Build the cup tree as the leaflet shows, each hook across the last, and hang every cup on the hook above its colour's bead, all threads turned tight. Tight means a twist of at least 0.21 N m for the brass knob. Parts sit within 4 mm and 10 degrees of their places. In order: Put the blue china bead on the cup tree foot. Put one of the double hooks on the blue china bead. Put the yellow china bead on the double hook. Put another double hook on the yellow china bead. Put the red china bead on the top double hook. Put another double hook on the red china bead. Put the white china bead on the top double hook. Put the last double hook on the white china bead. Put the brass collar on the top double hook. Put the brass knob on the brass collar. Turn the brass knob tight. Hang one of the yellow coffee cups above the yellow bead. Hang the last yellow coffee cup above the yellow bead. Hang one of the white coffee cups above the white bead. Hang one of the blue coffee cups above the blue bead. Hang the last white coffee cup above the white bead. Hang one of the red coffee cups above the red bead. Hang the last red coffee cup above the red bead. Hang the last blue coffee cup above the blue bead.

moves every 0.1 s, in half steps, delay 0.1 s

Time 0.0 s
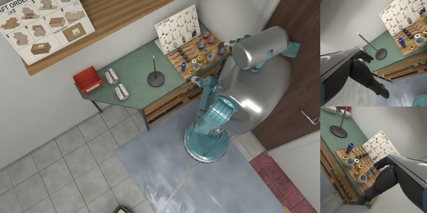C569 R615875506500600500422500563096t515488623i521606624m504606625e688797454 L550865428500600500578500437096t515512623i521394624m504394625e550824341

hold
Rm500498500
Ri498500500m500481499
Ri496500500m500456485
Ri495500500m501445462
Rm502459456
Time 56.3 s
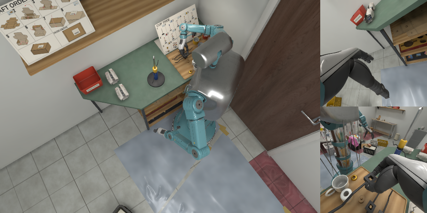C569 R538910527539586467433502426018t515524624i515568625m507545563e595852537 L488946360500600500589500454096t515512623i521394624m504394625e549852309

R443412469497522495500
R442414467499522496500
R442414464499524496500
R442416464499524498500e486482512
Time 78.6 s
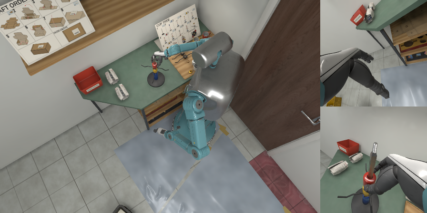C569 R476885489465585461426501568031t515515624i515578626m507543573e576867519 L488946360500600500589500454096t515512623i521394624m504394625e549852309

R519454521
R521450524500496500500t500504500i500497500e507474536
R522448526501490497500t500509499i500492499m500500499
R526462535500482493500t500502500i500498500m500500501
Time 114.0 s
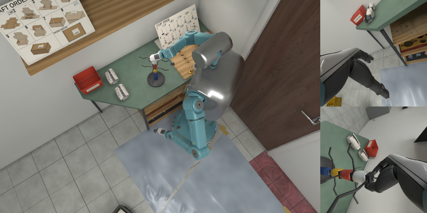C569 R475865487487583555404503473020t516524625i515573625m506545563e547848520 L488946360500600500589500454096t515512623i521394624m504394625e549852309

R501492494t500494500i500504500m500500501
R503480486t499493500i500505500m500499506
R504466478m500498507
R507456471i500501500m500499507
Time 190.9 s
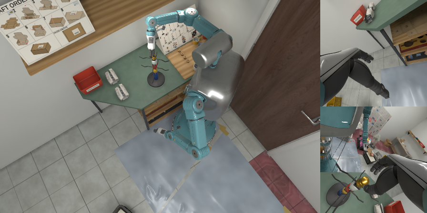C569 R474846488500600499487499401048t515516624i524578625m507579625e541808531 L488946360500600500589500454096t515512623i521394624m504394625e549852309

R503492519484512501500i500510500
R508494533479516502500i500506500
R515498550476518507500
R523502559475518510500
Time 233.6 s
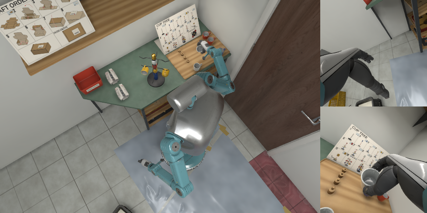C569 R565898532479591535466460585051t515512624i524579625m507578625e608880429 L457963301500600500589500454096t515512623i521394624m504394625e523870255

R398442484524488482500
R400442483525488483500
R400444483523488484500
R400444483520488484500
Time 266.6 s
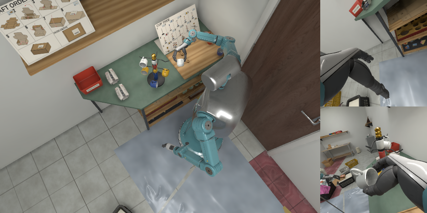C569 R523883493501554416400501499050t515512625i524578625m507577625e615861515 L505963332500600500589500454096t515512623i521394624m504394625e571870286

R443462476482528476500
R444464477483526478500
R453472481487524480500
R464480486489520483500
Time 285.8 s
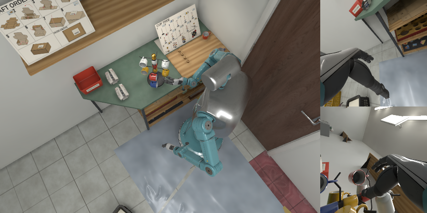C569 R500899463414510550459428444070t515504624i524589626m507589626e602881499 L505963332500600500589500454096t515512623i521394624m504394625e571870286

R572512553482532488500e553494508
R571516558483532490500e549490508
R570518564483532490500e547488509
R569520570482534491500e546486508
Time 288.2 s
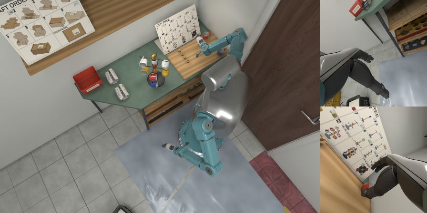C569 R576921569518586548461462584070t515504624i524589626m507589626e633841518 L505963332500600500589500454096t515512623i521394624m504394625e571870286

R549506595472526502500
R546508590472526502500
R543512582471526500500
R537512574472524502500
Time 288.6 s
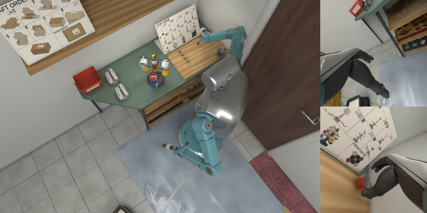C569 R586922588524594525479480596070t515504624i524589626m507589626e630843519 L505963332500600500589500454096t515512623i521394624m504394625e571870286

R529516553475520502500
R519518535481516501500
R511518519484512498500
R506514508490508499500
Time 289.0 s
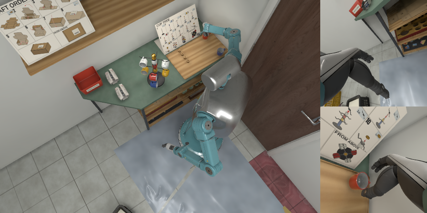C569 R591926597525597505493497600070t515504624i524589626m507589626e622850519 L505963332500600500589500454096t515512623i521394624m504394625e571870286

R502506503
hold
R500500500
hold
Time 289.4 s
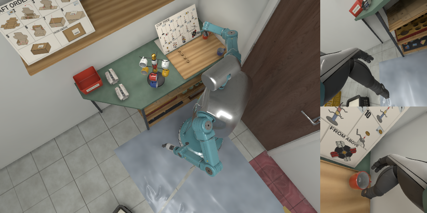C569 R592927598526597502495500600070t515504624i524589626m507589626e620851519 L505963332500600500589500454096t515512623i521394624m504394625e571870286

hold
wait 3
Re501516494
Re501528490
Re501532487
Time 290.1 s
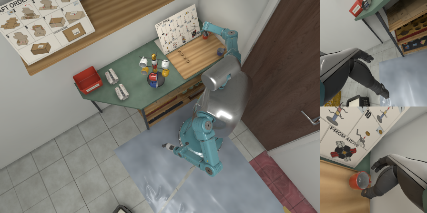C569 R591927598525597502495500600070t515504624i524589626m507589626e620853517 L505963332500600500589500454096t515512623i521394624m504394625e571870286

R500500500e498530487
Re496532486
Re493534486
Re492534484
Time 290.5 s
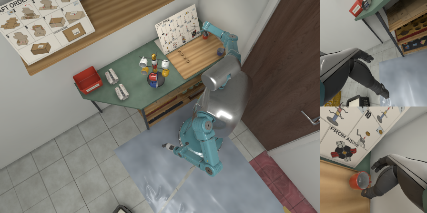C569 R592927598525597501495500600070t515504624i524589626m507589626e620860514 L505963332500600500589500454096t515512623i521394624m504394625e571870286

Re486534483
Re482534483
Re479534483
Re478534481
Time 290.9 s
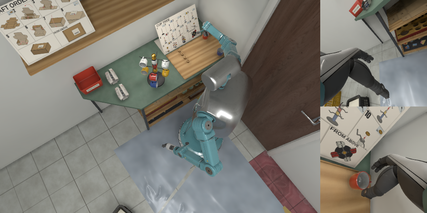C569 R592927598525597501495500600070t515504624i524589626m507589626e617867511 L505963332500600500589500454096t515512623i521394624m504394625e571870286

Re473532482
Re474526483
hold
hold
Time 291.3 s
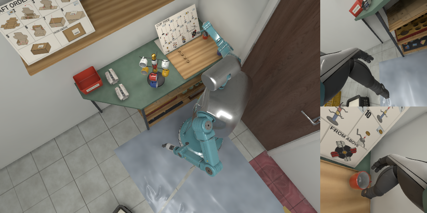C569 R592927598525597501495500600070t515504624i524589626m507589626e612872508 L505963332500600500589500454096t515512623i521394624m504394625e571870286

hold
R501512502499500498500
R501524502
R500536500
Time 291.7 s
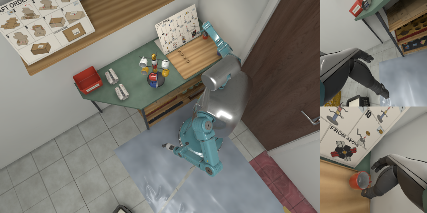C569 R592929598526597501495500600070t515504624i524589626m507589626e611872508 L505963332500600500589500454096t515512623i521394624m504394625e571870286

R500542500500502500500
R500538500
R500526500
R500514500
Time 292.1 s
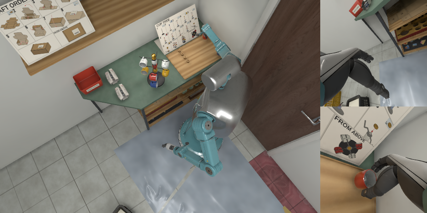C569 R592936598526596501496500600070t515504624i524589626m507589626e607872508 L505963332500600500589500454096t515512623i521394624m504394625e571870286

hold
hold
Rt500503500i500498500m500497500
Rt500505500i500496500m500495500
Rt500505500i500496500m500495500
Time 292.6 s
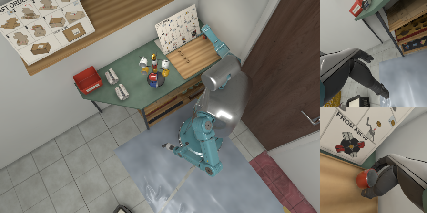C569 R592938598526596501496500600067t515506624i524588626m507588626e607871508 L505963332500600500589500454096t515512623i521394624m504394625e571870286

Rt500505500i500495500m500495500
Rt500504500i500495500m500495500
Rt500504500i500495500m500495500
Rt500504500i500495500m500495500
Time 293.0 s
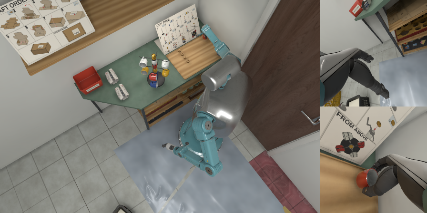C569 R592938598526596501496500600056t515511624i524582626m506581626e607871508 L505963332500600500589500454096t515512623i521394624m504394625e571870286

Rt500499500i499500500m500494500
Rt500503500i499499500m500498500
Rt500510499i499496499m500497498
Rt501518498i500493499m500495498
Ri500493499m500493498
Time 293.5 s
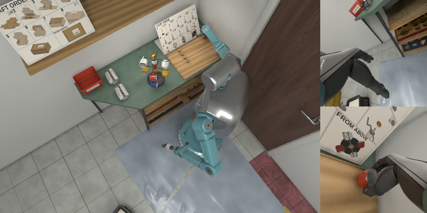C569 R592938598526596501496500600053t515512624i523580625m507579625e607871508 L505963332500600500589500454096t515512623i521394624m504394625e571870286

Rt501517498i500491499m500491498
Ri499491499
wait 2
R500484500
R500466500
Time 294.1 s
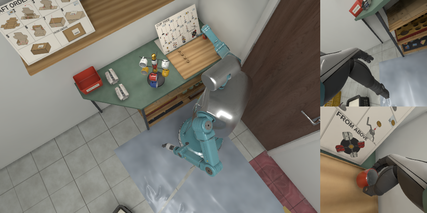C569 R592937598526596501496500600051t515513624i524580625m507579625e607872508 L505963332500600500589500454096t515512623i521394624m504394625e571870286

R501446502
R499434498
R486426490
R472424476
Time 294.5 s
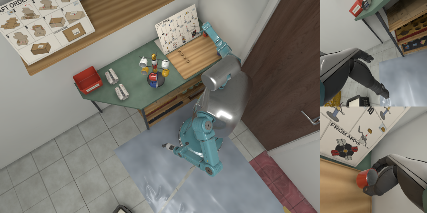C569 R591926598526597501496500600051t515513624i524580625m507579625e613872508 L505963332500600500589500454096t515512623i521394624m504394625e571870286

R453422462503496501500
R440424451504492502500
R434430445507486503500
R430434443509480503500
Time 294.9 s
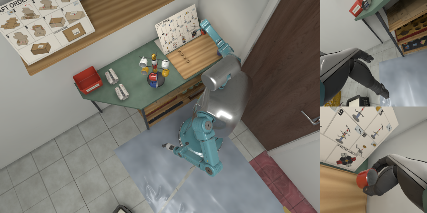C569 R581910590525597505492497600051t515513624i524580625m507579625e616874505 L505963332500600500589500454096t515512623i521394624m504394625e571870286

R428436440512476504500
R428436440512476504500
R427438441512476504500
R425440442514474503500
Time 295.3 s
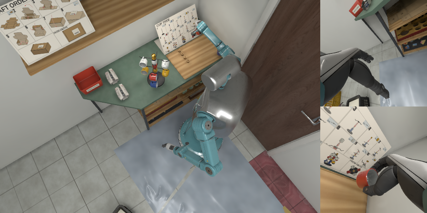C569 R567896578521596517476488596051t515513624i524580625m507578625e616877503 L505963332500600500589500454096t515512623i521394624m504394625e571870286

R427438441515472504500
R428438440515472504500
R428436443516472506500
R429436444518470505500
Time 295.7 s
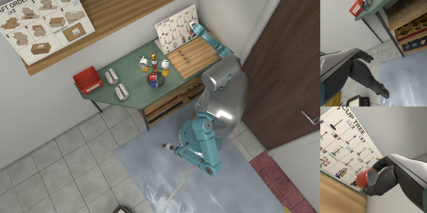C569 R551883566513594531458477588051t515513624i524580625m507578625e613877503 L505963332500600500589500454096t515512623i521394624m504394625e571870286

R429436444517468503500
R430436443517468503500
R432436445518468505500
R430436446519466504500
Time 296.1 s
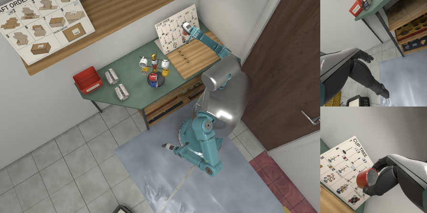C569 R536870554502589545441465573051t515513624i524580625m507578625e608875505 L505963332500600500589500454096t515512623i521394624m504394625e571870286

R430434446518466502500
R431434448518468502500
R431434448518468502500
R431434448518466502500
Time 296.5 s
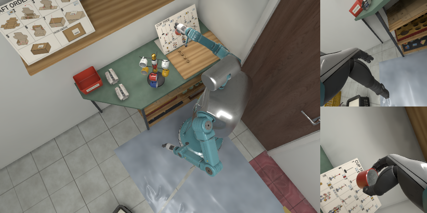C569 R521856544489582556427455551051t515513624i524580625m507578625e599872508 L505963332500600500589500454096t515512623i521394624m504394625e571870286

R431432448516466502500
R432432449516468502500
R432434449516470502500
R430434450516470502500
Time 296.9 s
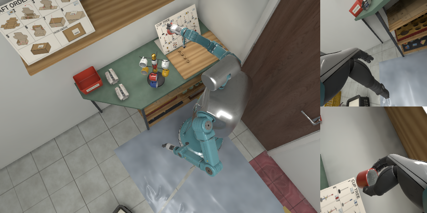C569 R506841533474575561418450527051t515513624i524580625m507578625e587866509 L505963332500600500589500454096t515512623i521394624m504394625e571870286

R430432450514470500500
R432432449514470500500
R432432449513470501500
R430434450513472501500
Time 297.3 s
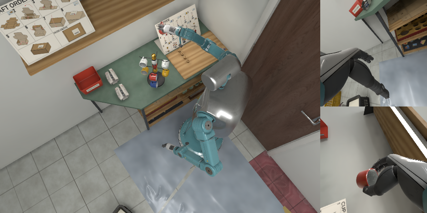C569 R491827522461568562414448503051t515513624i524580625m507578625e574858509 L505963332500600500589500454096t515512623i521394624m504394625e571870286

R430434450513472501500
R433434451513474501500
R442440457510476501500
R452452465507480500500
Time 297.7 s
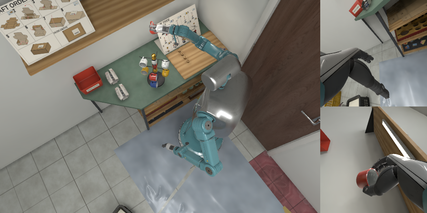C569 R476813512450563559416449483051t515513624i524580625m507578625e562847507 L505963332500600500589500454096t515512623i521394624m504394625e571870286

R465464473506486501500
R476476482504492502500
R489488491
R496496498500498500500
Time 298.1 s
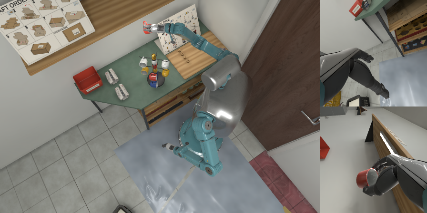C569 R469806507444561557418450473051t515513624i524580625m507578625e558843505 L505963332500600500589500454096t515512623i521394624m504394625e571870286

hold
hold
hold
B501503503
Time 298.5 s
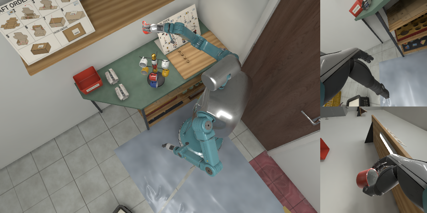C569 R469806507444561556418450473051t515513624i524580625m507578625e558843505 L505963332500600500589500454096t515512623i521394624m504394625e571870286

B505510512
Rt502517498m499492499 B511521526
B517532540
B521542551
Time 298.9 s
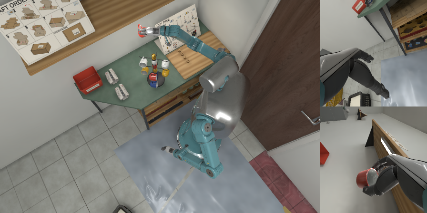C569 R454806493440561552420449467051t516513624i524580625m506578625e542843497 L502963321500600500592500461096t515512623i521394624m504394625e571870279

B524549559
B526554565
B526557569
B526558570
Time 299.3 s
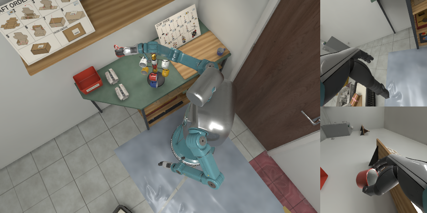C569 R416806448431561540428450452051t516512624i524580625m506578626e503843470 L497963290500600500598500479096t515512623i521394624m504394625e573870262

R503498498 B526556567
R504498499501500502500 B525552562
B522545554
B517536545
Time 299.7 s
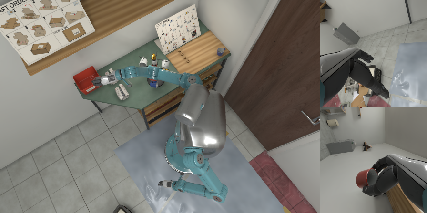C569 R389806398425560526438450439051t517512624i524580625m506578626e470843436 L498963258500600500600500498096t515512623i521394624m504394625e578870245

Rt500517498 B513526533
B508516519
B504505508
B507497507
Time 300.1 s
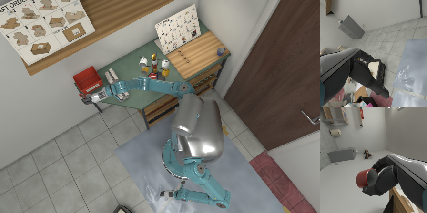C569 R382806379423560521443450435051t516512624i524580625m506578626e460843422 L501963246500600500600500505096t515512623i521394624m504394625e581870239

B516492515
B527489525
B537486535
B546484543
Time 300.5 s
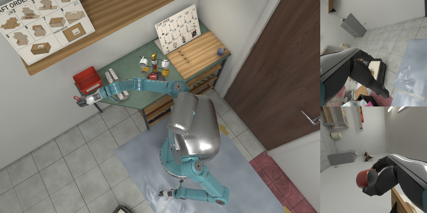C569 R369806372422560516448450431051t516512624i524580625m506578626e443843420 L497963248500600500599500512096t515512623i521394624m504394625e577870246

Rt499517497m500493498 B553482550
B557480555
B561479558
B563479559
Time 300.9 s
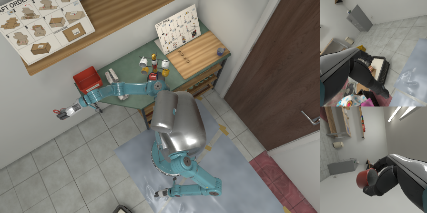C569 R341806350420560503459450424051t515513624i524580625m506579625e406843410 L487963248500600500596500528096t515512623i521394624m504394625e567870260

B562479559
B559479557
B556480554
B550482548
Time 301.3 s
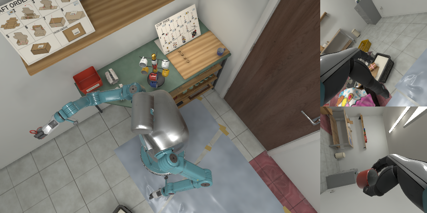C569 R315806321421560489473450418051t515513624i524580625m506579625e369843392 L476963247500600500590500544096t515512623i521394624m504394625e553870272

B543485541
B534488533
B525491524
B514494514
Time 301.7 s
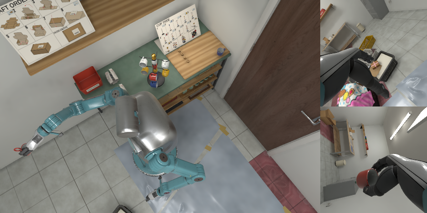C569 R302806302423561481482450415051t515513624i524580625m506579625e349843377 L470963244500600500584500554096t515512623i521394624m504394625e544870278

hold
hold
hold
hold
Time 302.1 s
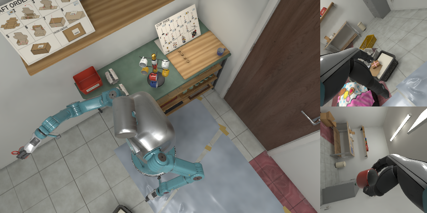C569 R302806301423560480483449415051t515513624i524580625m506579625e347843377 L470963245500600500584500554096t515512623i521394624m504394625e543870279

hold
Rt501517498
hold
hold
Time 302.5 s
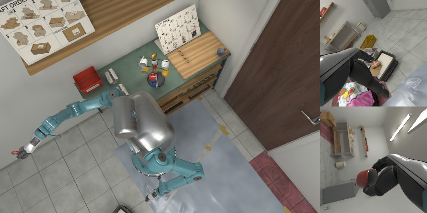C569 R301806301423560480483450415051t515513624i524580625m506579625e347843377 L470963245500600500584500554096t515512623i521394624m504394625e543870279

hold
R495496513
R490494531
R482502556
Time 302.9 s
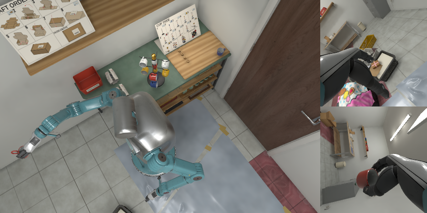C569 R300805303423560480483450415051t515513624i524580625m506579625e347843379 L470963245500600500584500554096t515512623i521394624m504394625e543870278

R475516577
R473530593
R476536601
R478540604
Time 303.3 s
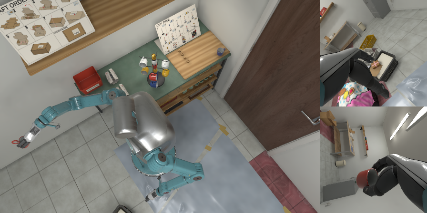C569 R295811321423560480483449415051t515513624i524580625m506579625e348849395 L470963245500600500584500554096t515512623i521394624m504394625e543870278

R481542604500502500500
R485542604502510499500
R490542603503518501500
R495540600504528499500t502517498m500492498
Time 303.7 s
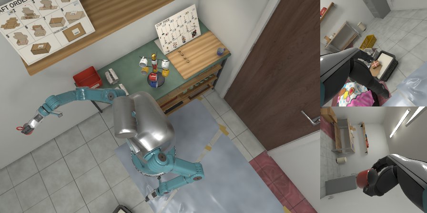C569 R292819343422560485478450416051t515513624i524580625m506579625e354855415 L470963245500600500584500554096t515512623i521394624m504394625e543870278

R498542600504534499500e540524560
R500540601504536499500e543526553
R506540602504536499500
R510540601504538499500
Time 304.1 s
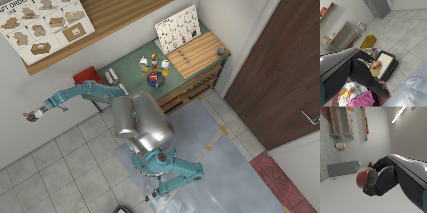C569 R292828365420560506458452423051t516513624i524580625m506578625e363860427 L470963245500600500584500554096t515512623i521394624m504394625e543870278

R513540602503540498500
R517538600503540498500
R519536600503540498500
R524536600503542498500
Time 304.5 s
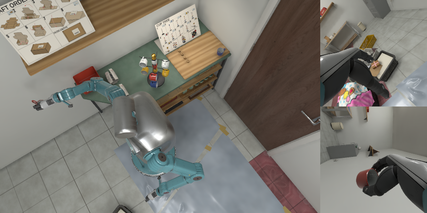C569 R295836387426560528438454436051t516513624i524580625m506578625e374866434 L470963245500600500584500554096t515512623i521394624m504394625e543870278

R528536599502542496500
R533536599504542495500
R534534597504542495500
R536532596502542496500
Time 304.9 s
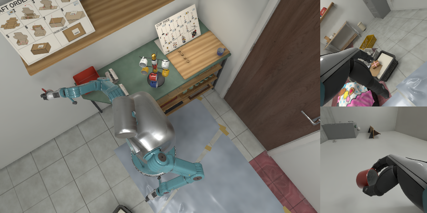C569 R302843409438561550421457456051t516513624i524580625m506578625e383872437 L470963245500600500584500554096t515512623i521394624m504394625e543870278

R539532594502542496500
R544532594501540494500
R545530592501540494500
R547530591503542493500
